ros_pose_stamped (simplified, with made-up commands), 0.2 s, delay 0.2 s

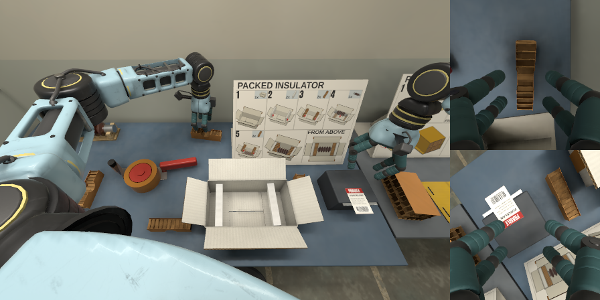R 485 -223 999, -24 0 -97, 14 99 -3, 46, tips 19 -31 131, 19 31 131, -19 31 131, -19 -31 131. L 538 295 908, -2 5 -100, 97 23 0, 46, tips 18 31 131, 19 -31 131, -19 -31 131, -19 31 131. Base. Head 23 54. Camera 122 28 1403, 54 22 -81, 38 -92 0
right_pose: {position: {x: 0.4847, y: -0.2227, z: 0.9992}, orientation: {x: -0.070, y: -0.990, z: 0.008, w: 0.122}}
right_gripper: {position: 0.0456}
right_thumb: {thumb_x: 0.0186, thumb_y: -0.0311, thumb_z: 0.1313}
right_index: {index_x: 0.0186, index_y: 0.0308, index_z: 0.1313}
right_middle: {middle_x: -0.0186, middle_y: 0.0308, middle_z: 0.1313}
right_ring: {ring_x: -0.0186, ring_y: -0.0308, ring_z: 0.1313}
left_pose: {position: {x: 0.5377, y: 0.2950, z: 0.9077}, orientation: {x: -0.620, y: -0.784, z: -0.015, w: 0.022}}
left_gripper: {position: 0.0456}
left_thumb: {thumb_x: 0.0184, thumb_y: 0.0311, thumb_z: 0.1310}
left_index: {index_x: 0.0186, index_y: -0.0307, index_z: 0.1308}
left_middle: {middle_x: -0.0186, middle_y: -0.0307, middle_z: 0.1312}
left_ring: {ring_x: -0.0186, ring_y: 0.0308, ring_z: 0.1310}
base: {forward: 0.0000, left: 0.0000, turn_left: 0.000}
head: {pan: 0.394, tilt: 0.946}

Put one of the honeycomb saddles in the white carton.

right_pose: {position: {x: 0.4849, y: -0.2226, z: 0.9991}, orientation: {x: -0.070, y: -0.990, z: 0.008, w: 0.122}}
right_thumb: {thumb_x: 0.0186, thumb_y: -0.0306, thumb_z: 0.1313}
right_index: {index_x: 0.0186, index_y: 0.0308, index_z: 0.1315}
right_middle: {middle_x: -0.0186, middle_y: 0.0308, middle_z: 0.1315}
right_ring: {ring_x: -0.0186, ring_y: -0.0308, ring_z: 0.1315}
left_pose: {position: {x: 0.5410, y: 0.2871, z: 0.8576}, orientation: {x: -0.624, y: -0.781, z: -0.018, w: 0.021}}
left_gripper: {position: 0.0401}
left_thumb: {thumb_x: 0.0184, thumb_y: 0.0265, thumb_z: 0.1305}
left_index: {index_x: 0.0186, index_y: -0.0268, index_z: 0.1303}
left_middle: {middle_x: -0.0186, middle_y: -0.0254, middle_z: 0.1313}
left_ring: {ring_x: -0.0186, ring_y: 0.0255, ring_z: 0.1312}
base: {forward: -0.0001, left: -0.0001, turn_left: 0.000}
